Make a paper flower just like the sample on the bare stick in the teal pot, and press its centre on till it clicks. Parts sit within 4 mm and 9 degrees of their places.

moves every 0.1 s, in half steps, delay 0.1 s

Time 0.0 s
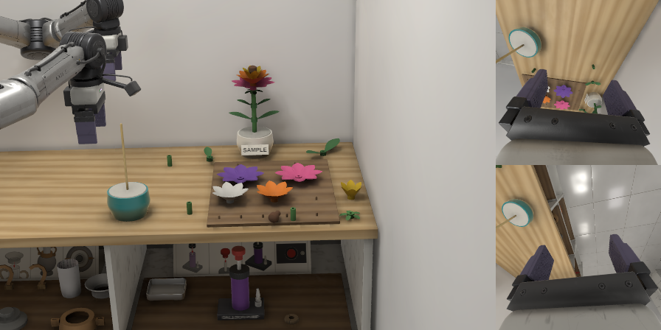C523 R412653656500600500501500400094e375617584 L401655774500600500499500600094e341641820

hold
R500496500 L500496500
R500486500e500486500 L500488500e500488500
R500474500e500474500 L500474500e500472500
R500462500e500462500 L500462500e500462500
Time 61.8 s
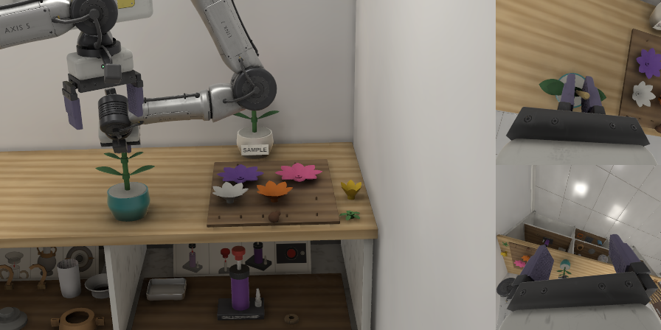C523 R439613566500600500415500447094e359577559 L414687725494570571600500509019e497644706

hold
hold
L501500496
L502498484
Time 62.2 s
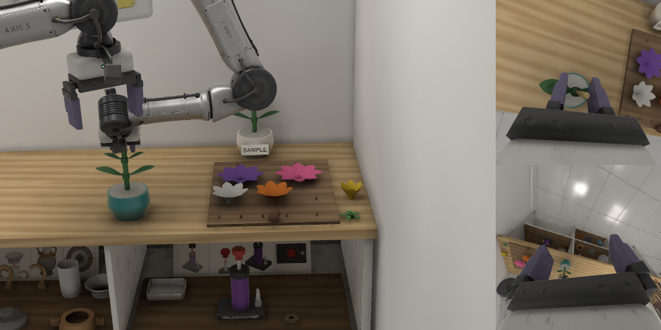C523 R439613566500600500415500447094e359577559 L414687725494570571600500509034e497644706

L505494466
L521494443500504500500e514488460
L544498433500508500500e529478454
L576508454500516500500
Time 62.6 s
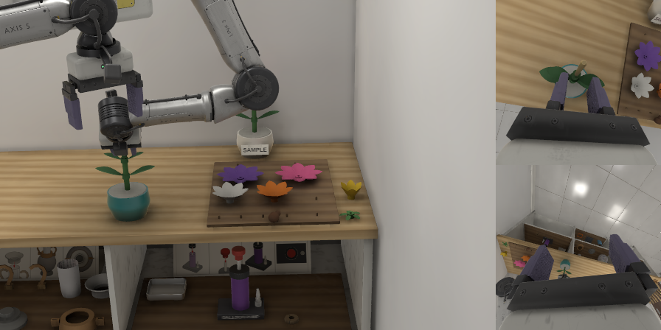C523 R439613566500600500415500447094e359577559 L417686717495571571600500507034e498643702

L601516487500524500500
L612522505500526500500
L615524503500526500500
L614524501500526500500
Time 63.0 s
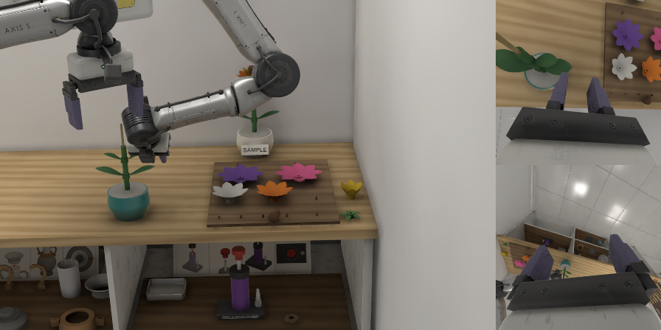C523 R439613566500600500415500447094e359577559 L438690713507571570600500490034e510635699

L611522502500526500500
L613522503500528500500e551454503
L614522501499528498500e547454504
L614522501499526498500e543454509
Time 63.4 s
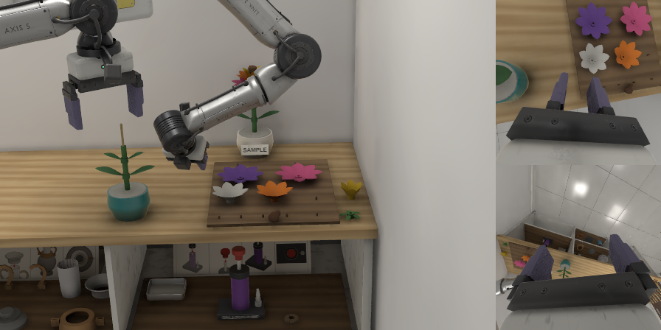C523 R439613566500600500415500447094e359577559 L463695713520571568596501471034e522625701

L613522503500526500500
L614524501500526500500e534462528
L612524498500526500500e529468539
L612522500500528500500e523472545
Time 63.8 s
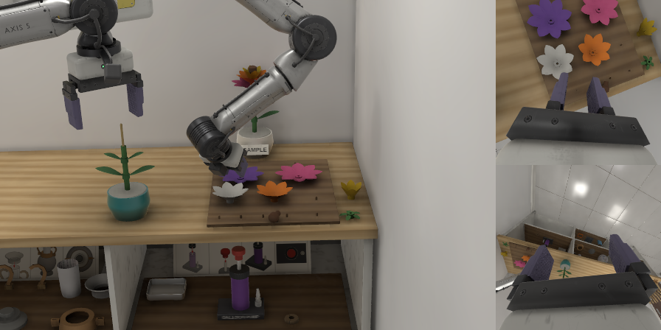C523 R439613566500600500415500447094e359577559 L484699713532571563589500455034e531616705

L614522501498528499500e521472545
L612522500498526499500e520472536
L612522500501526498500e515476539
L612522500501526498500
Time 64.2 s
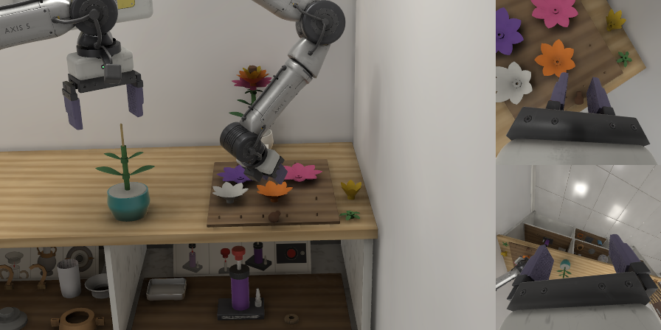C523 R439613566500600500415500447094e359577559 L512705713545571555577500436034e536610713

L611524502498528499500
L612522498498528499500e507484529
L610522500500526500500e505488528
L607522501500526500500
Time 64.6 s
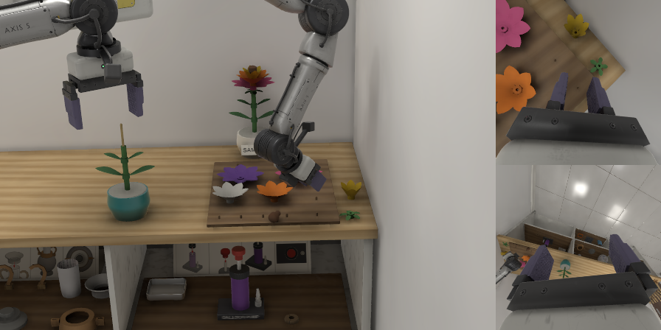C523 R439613566500600500415500447094e359577559 L536709713555571545563500422034e538605720

L600520497498524499500
L577514497498518499500
L548510500500512500500
L521506499
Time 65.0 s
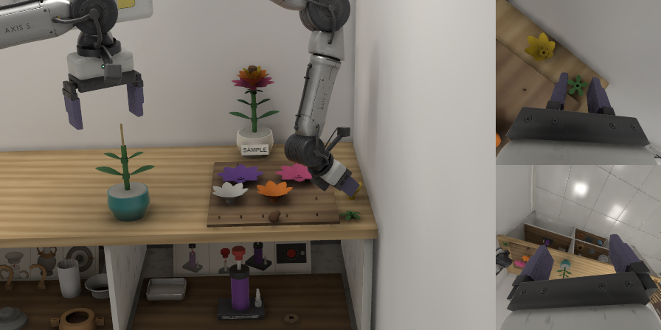C523 R440613566500600500415500447094e359577559 L555713713561571536550500414034e539604722

L504502499
hold
hold
hold
L501516498498500499496
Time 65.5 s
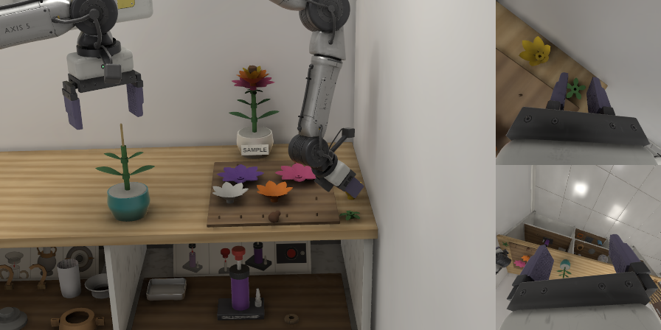C523 R439613566500600500415500447094e359577559 L557714713562571535549500413034e539604722

L501536498
L501552498
L501558498
L501548498
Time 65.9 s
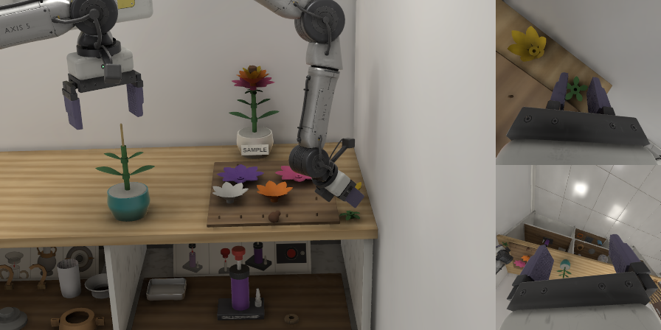C523 R439613566500600500415500447094e359577559 L557722713562571534549499413031e536609719

L498532499
L500514500
L500504500
hold
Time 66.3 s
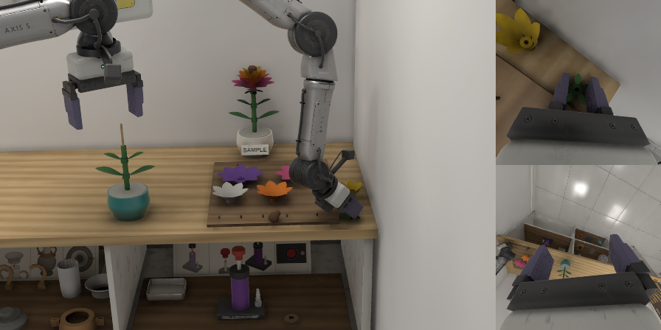C523 R439613566500600500415500447094e359577559 L557728712562571534549499413030e531616716

hold
L500500500500498500470
L500500500
hold
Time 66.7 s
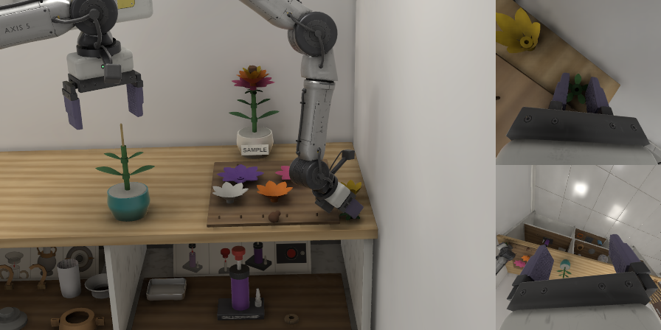C523 R439613566500600500415500447094e359577559 L557728712562571535550499413030e531616716

hold
hold
hold
L498500499
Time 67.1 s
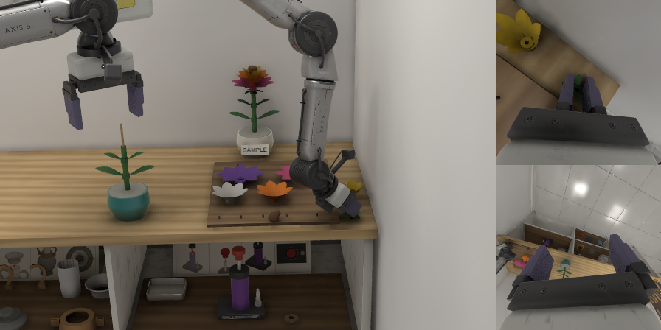C523 R440613566500600500415500447094e359577559 L557728712562571535550499413017e531616716

L498486499e511484499
L498466501
L489440503500494500500
L470426505502488501500
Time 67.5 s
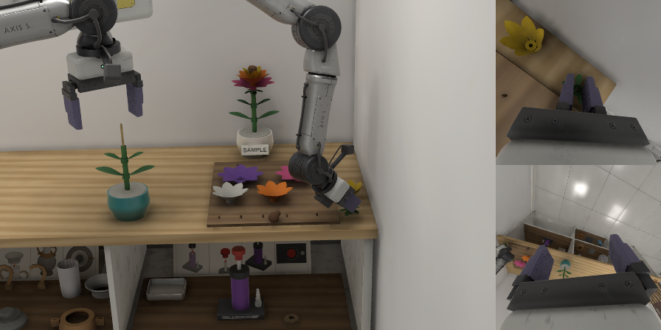C523 R439613566500600500415500447094e359577559 L556723713561571535550499413017e534613717

L438432507502478501500
L411446508500468500500
L396454510500462500500
L394454511502462501500e503494505
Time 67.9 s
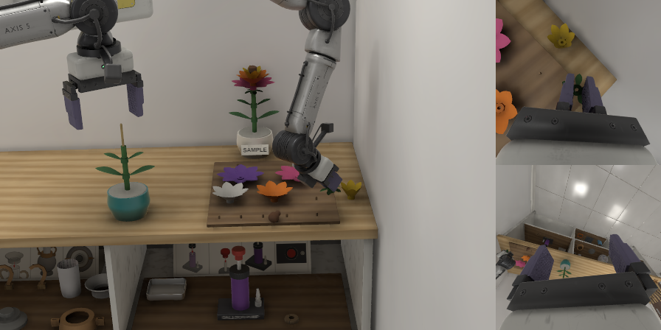C523 R439613566500600500415500447094e359577559 L542709714554571545565499424017e539604723

L396454512502462501500e501496502
L396456510502462501500
L394456511502462501500
L392456509500462500500
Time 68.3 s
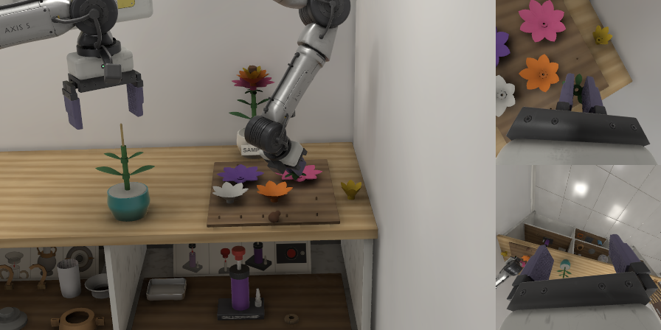C523 R439613566500600500415500447094e359577559 L519699716539571559583500444017e539603724

L394456510500462500500
L392454509502462501500
L392456509502462501500
L392456509500462500500e490518497
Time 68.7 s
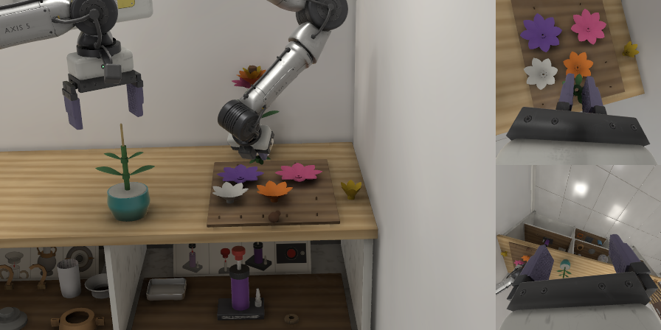C523 R439613566500600500415500447094e359577559 L497689718522571567595500469017e537605726

L392456509500462500500
L395454508501462502500
L393454507501462502500
L395456506502462501500
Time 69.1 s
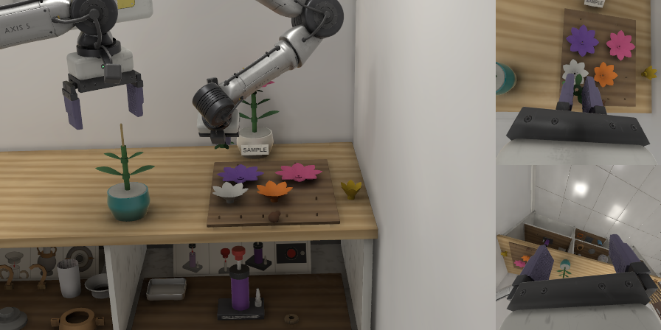C523 R439613566500600500415500447094e359577559 L474680720503571570600500496017e535609727

L395456506500462500500
L393454507499462502500
L393456507499464502500
L393458505502464501500e464544497
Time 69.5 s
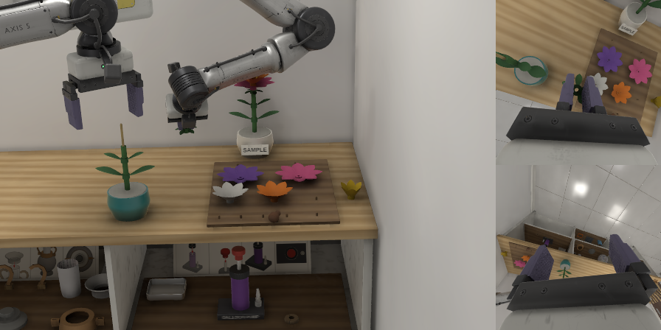C523 R439613566500600500415500447094e359577559 L451670722483571568597500524017e530617727

L391466505502462501500e457548497
L391474505500462500500
L393486505499462502500
L398496504499466502500
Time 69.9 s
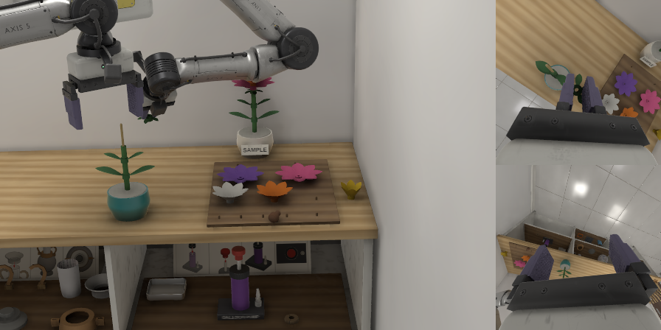C523 R439613566500600500415500447094e359577559 L431663723467571563589500546017e520627727

L423500503500474500500
L450502501500484500500
L479502501500492500500
L494502500
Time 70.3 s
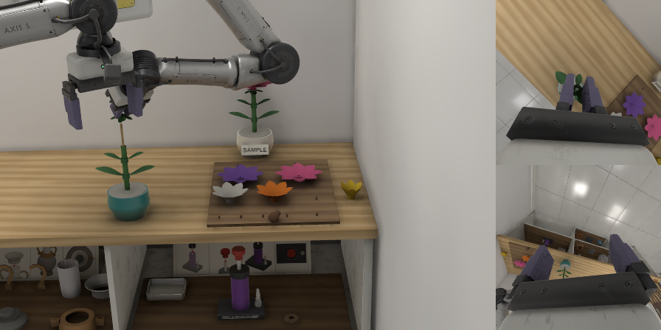C523 R439613566500600500415500447094e359577559 L413663724455570555577500563017e509636730

hold
hold
hold
L500506500
L499514502
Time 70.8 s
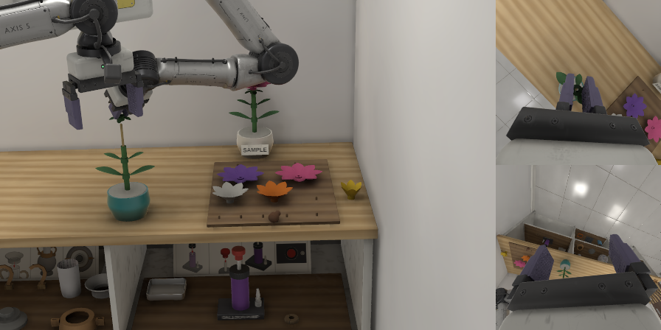C523 R439613566500600500415500447094e359577559 L413663724455570555577500564017e508636731

L499516502
L499514502
L500520500
L500532500
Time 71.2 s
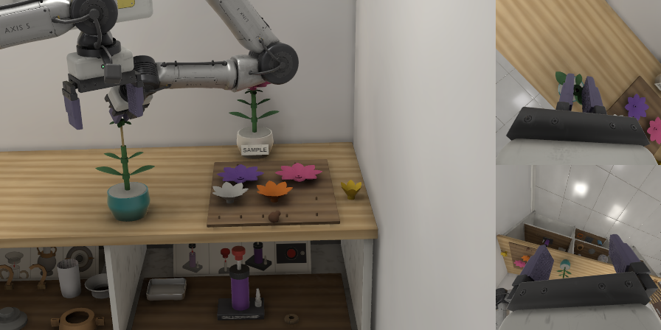C523 R439613566500600500415500447094e359577559 L413666724455570555577500564017e508636731

L500550500
L501560498
L501550498
L501532498
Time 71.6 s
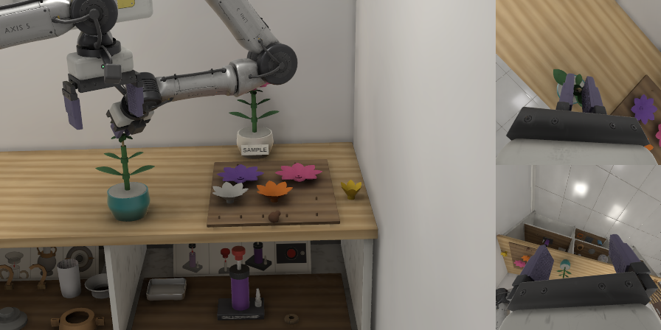C523 R439613566500600500415500447094e359577559 L413677724455570555577500563017e508636732

L501514498e503500495
L501504498
hold
hold
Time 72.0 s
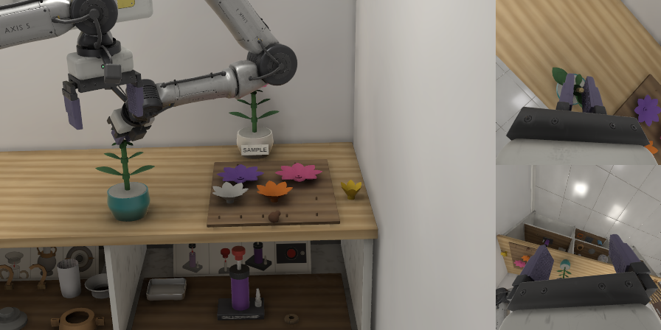C523 R439613566500600500415500447094e359577559 L413680724455570555577500564017e508637731

L501500498498500499540
L501500498498500499540
L501500498500500500540
L501500498500500500540
L500500500500500500540
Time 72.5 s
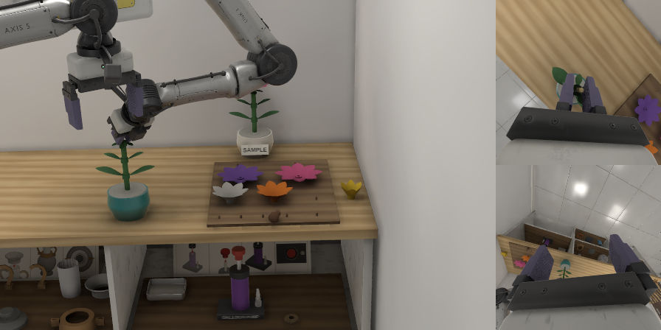C523 R439613566500600500415500447094e359577559 L413680724455571555577500564021e508637731

L499500502500500500540
L499500502500500500540
hold
hold
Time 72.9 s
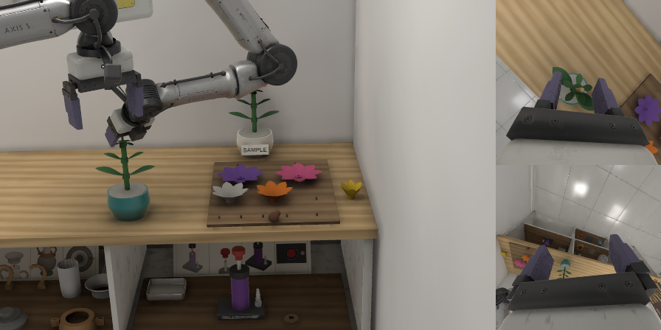C523 R439613566500600500415500447094e359577559 L413680724455571555577500564057e508637731

hold
hold
hold
L505494495
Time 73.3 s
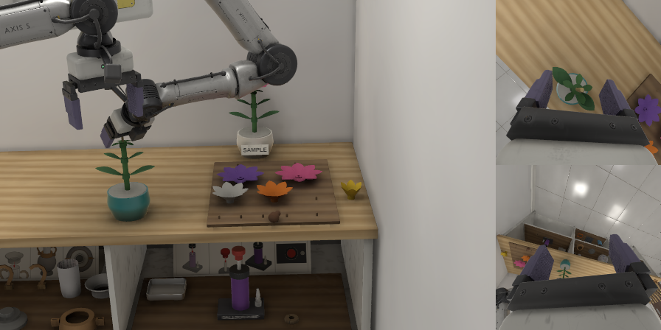C523 R439613566500600500415500447094e359577559 L413680724455571555577500564079e508637731

L512484487
L528474478
L550468474
L574482486500504500500
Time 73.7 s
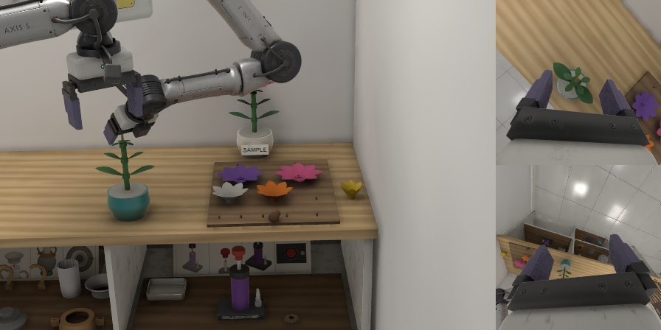C523 R439613566500600500415500447094e359577559 L417676720455571554577500564079e510635730

L588510511500506500500
L593530531500506500500
L595536539500508500500
L596536537500508500500
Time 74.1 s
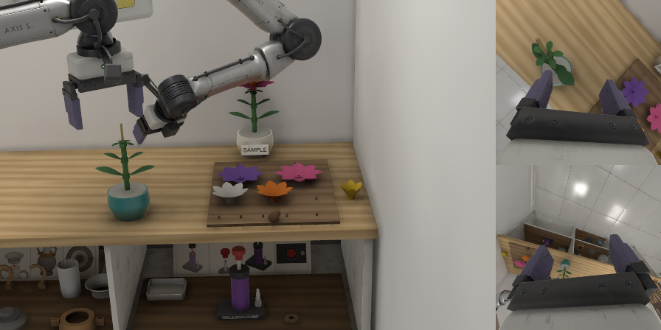C523 R439613566500600500415500447094e359577559 L436679723457571556580500560079e522623735

L594538535500508500500
L594538537500508500500e533444523
L594536537501508498500
L596536535501506498500
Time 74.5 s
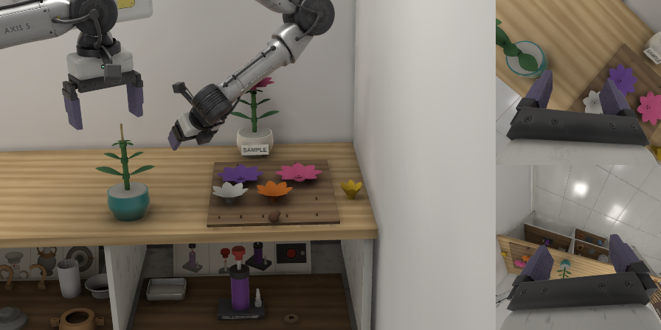C523 R439613566500600500415500447094e359577559 L456687731460571559583501556079e530610742

L594536535500506500500
L596536535500508500500
L594536535500508500500
L596536537501508498500
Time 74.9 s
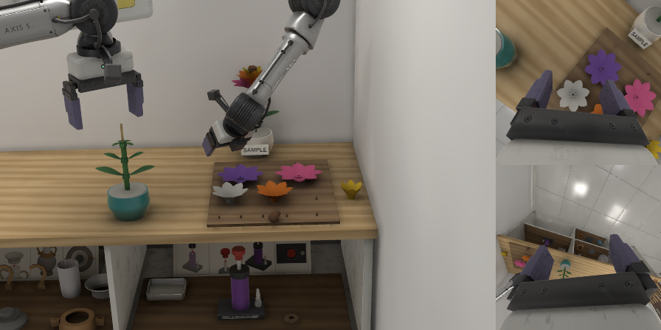C523 R439613566500600500415500447094e359577559 L477694739463571561586501551079e534601746

L596536537501508498500
L594536537498508499500
L594536535498508499500
L596536537501506498500
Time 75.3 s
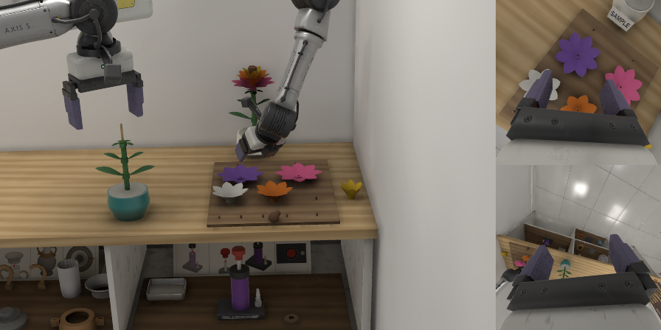C523 R439613566500600500415500447094e359577559 L495701746466571562588501547079e535597748

L596536535501506498500
L592536534500508500500e502508486
L588534533500508500500
L576528526501506498500
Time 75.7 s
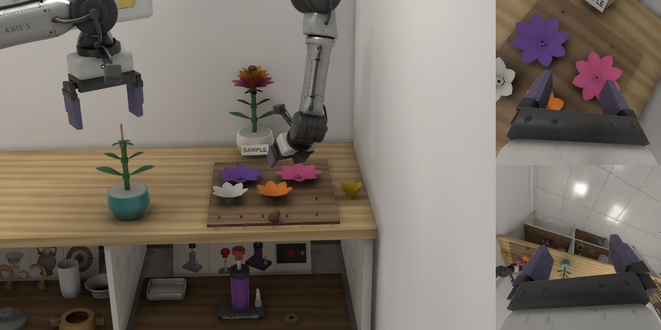C523 R439613566500600500415500447094e359577559 L518710754470571564591501542079e535598747

L551518519501504498500
L528510511
L511504505498502499500
L502502501
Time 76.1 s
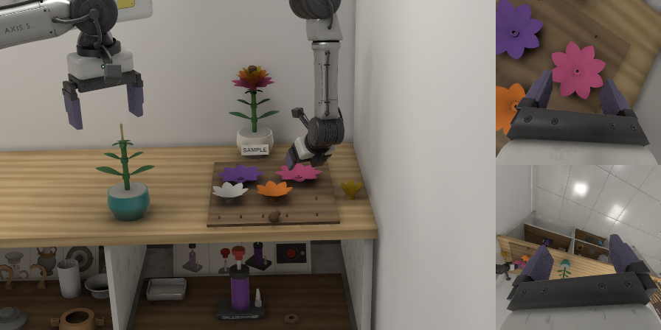C523 R439613566500600500415500447094e359577559 L528714758472571565592500540079e535601745

hold
hold
hold
L501512498502500501500
L501528498
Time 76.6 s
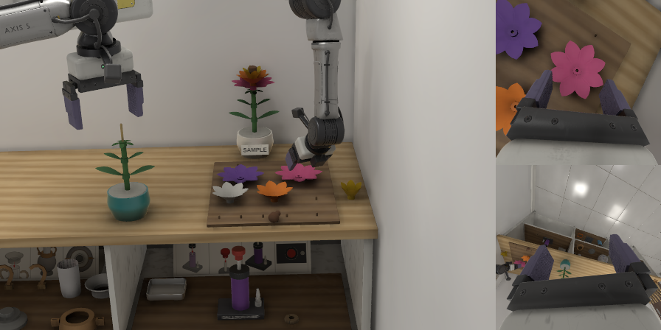C523 R439613566500600500415500447094e359577559 L528714758472571565592500539079e535601746

L499540498
L500546500
L499538502
L500526500
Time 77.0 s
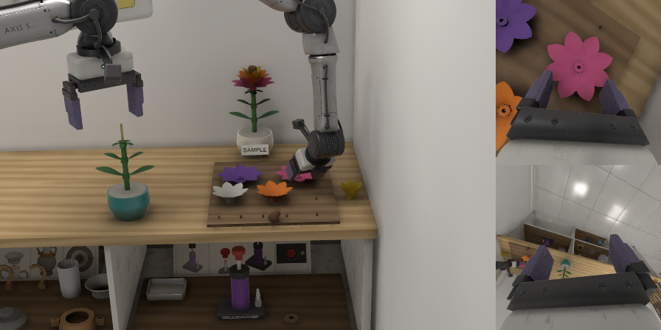C523 R439613566500600500415500447094e359577559 L528723758472570565592500539079e531609742

L502512501
L500504500
hold
L500500500
L500500500500500500492
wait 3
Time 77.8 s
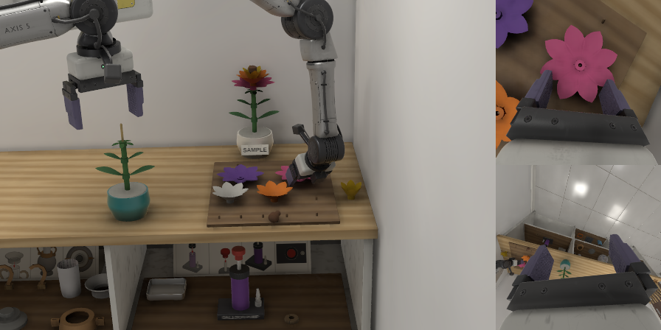C523 R439613566500600500415500447094e359577559 L528725758472571565592500539079e530612740

hold
L500500500500500500492
hold
L500500500500500500492
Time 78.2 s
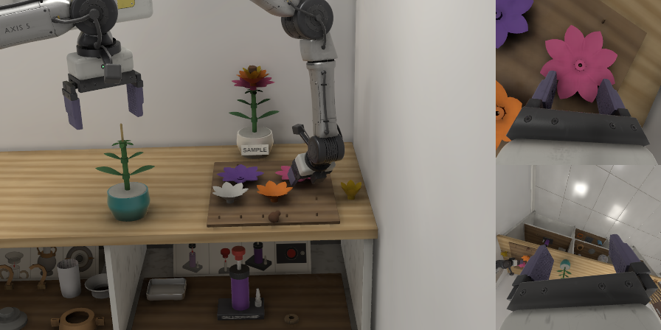C523 R439613566500600500415500447094e359577559 L528725758472571565592500539065e530612740

hold
hold
L500498500
L502484501500500500492
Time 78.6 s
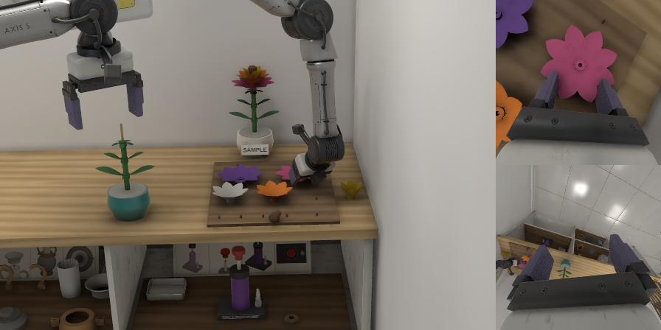C523 R439613566500600500415500447094e359577559 L528725758472571565592500539062e530612740

L500466500
L489440495500498500492
L470424488500496500500
L443426479500494500500
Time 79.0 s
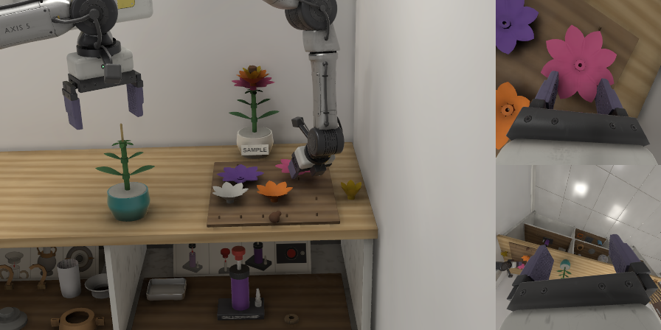C523 R439613566500600500415500447094e359577559 L527718757472571565592500540061e533605744

L419438471500492500500
L406448463500490500500
L407450461501490502500e507478506
L408448464501490502500e506482502
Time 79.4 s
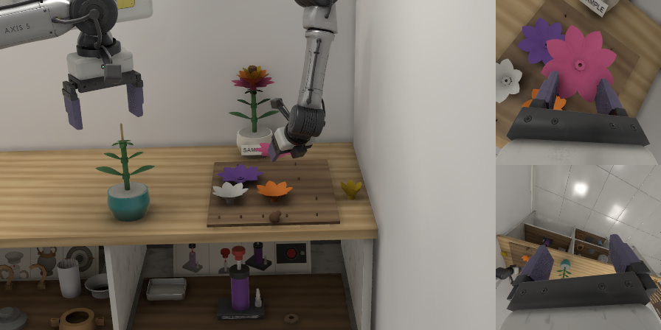C523 R439613566500600500415500447094e359577559 L512704751469571563590499544061e536594750

L406448463499488502500
L406450465500488500500
L406450465500490500500
L408448464499490502500
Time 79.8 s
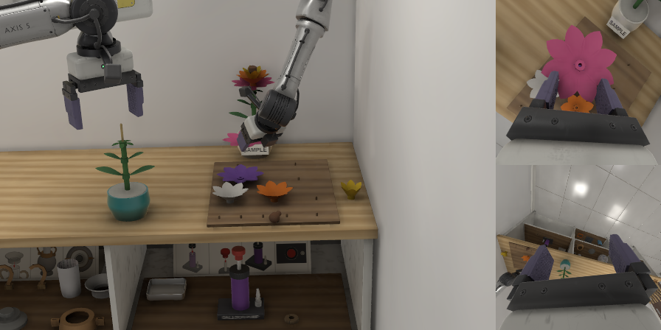C523 R439613566500600500415500447094e359577559 L492693744464571561586500551061e537591751

L408448464501490502500
L408448464502490501500
L406448463500490500500
L408448464499490502500
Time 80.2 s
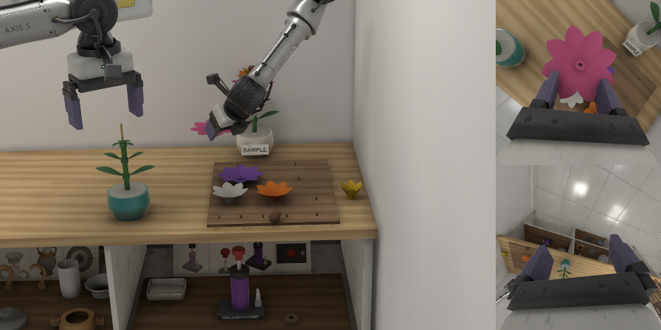C523 R439613566500600500415500447094e359577559 L472681736460571558582499557061e536594750

L410450464499490502500e493540473
L408450464500490500500
L406452463500490500500
L402458462500490500500
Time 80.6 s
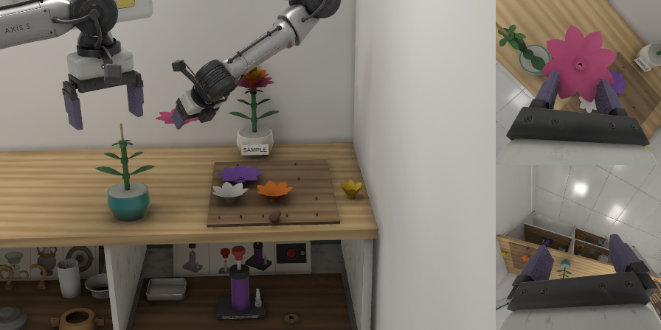C523 R440613566500600500415500447094e359577559 L452670728456571555578500563061e534603744

L403470460499490502500
L403484458499490502500
L409494462502492501500
L430500469500494500500
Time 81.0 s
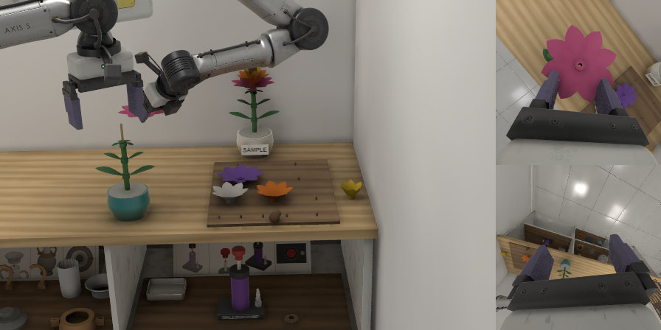C523 R439613566500600500415500447094e359577559 L434664721452571552573500568061e525621735

L454502480500496500500e467538469
L482502491
hold
L500500500
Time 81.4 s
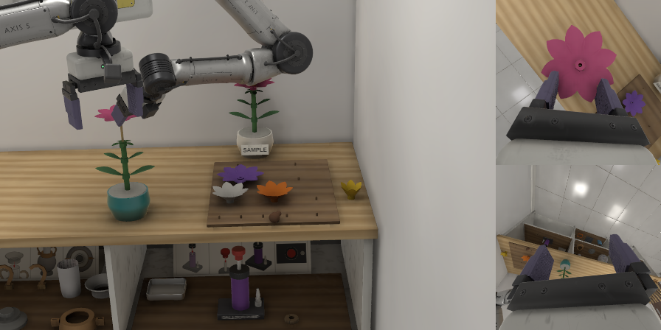C523 R439613566500600500415500447094e359577559 L420664715450571550571499571061e517630728

hold
hold
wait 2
L499504504
L498508506
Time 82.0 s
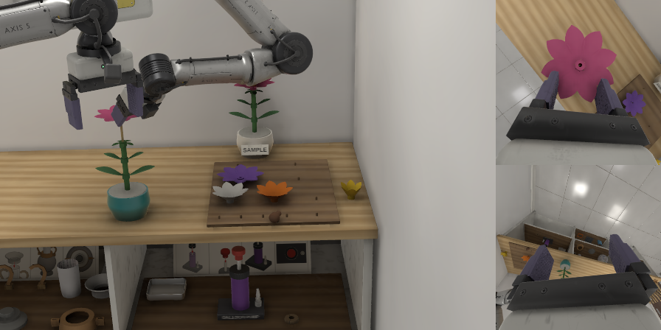C523 R439613566500600500415500447094e359577559 L420664715450571550571500571061e517630728

L501510504
L499510502
L500516500
L500522500
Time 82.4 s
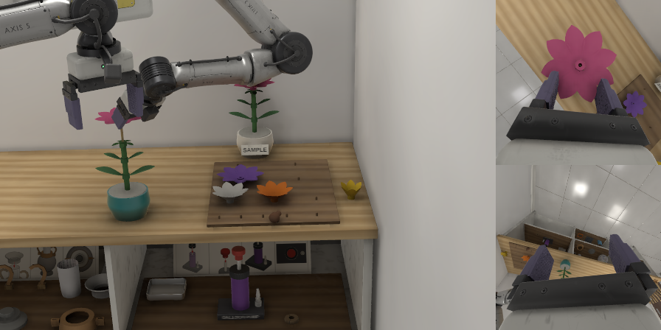C523 R439613566500600500415500447094e359577559 L420666716450571550571499571061e517630729

L500526500
L500526500498500501500
L500528500
L502528501
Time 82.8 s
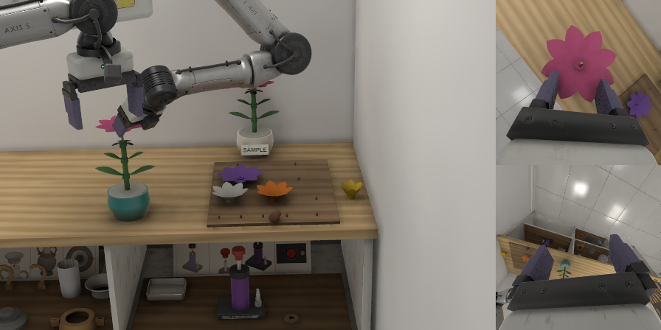C523 R439613566500600500415500447094e359577559 L420672716450571550571501571061e516631729

L500524500
L500518500
L500510500
hold
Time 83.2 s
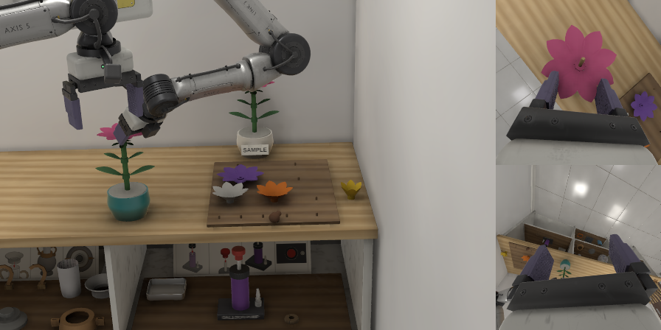C523 R439613566500600500415500447094e359577559 L420676716450571550571501571061e515631730

hold
L500500500500498500533
hold
hold
hold
